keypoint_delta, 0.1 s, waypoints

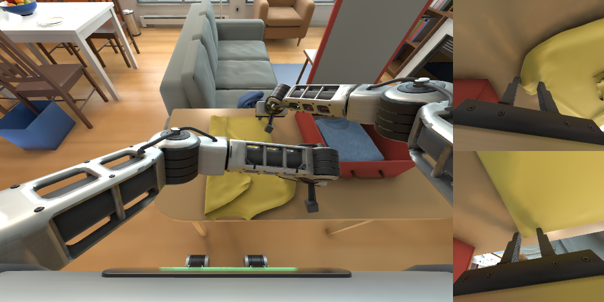R 167 493 532, 0 87 50, -100 0 0, 33. L 213 484 241, 9 94 33, -97 0 26, 37. Base. Head 0 54. Camera 514, 0 81 58, 100 0 0

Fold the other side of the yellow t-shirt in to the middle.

R500504502500500499500500499 L501505501500499500500499500 B499500500 E500497
